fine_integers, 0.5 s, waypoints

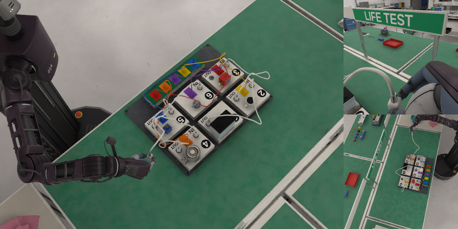R 570 -360 361, 23 64 -74, 94 -34 0, 4, tips 13 27 104, 13 50 105, 5 38 53, -9 36 47, -19 35 43. Base. Camera 754 -737 1486, -10 43 -90, 99 13 -5
57032,-35988,36051,-21245,-14828,-8277,394,1269,2749,10422,1312,5015,10515,541,3791,5290,-870,3574,4666,-1852,3543,4285,0,0,0

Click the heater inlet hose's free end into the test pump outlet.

57073,-35935,36087,-21247,-14844,-8309,0,1541,4777,9671,1706,3066,9663,536,3741,5324,-898,3510,4710,-1802,3497,4295,850,2973,-249
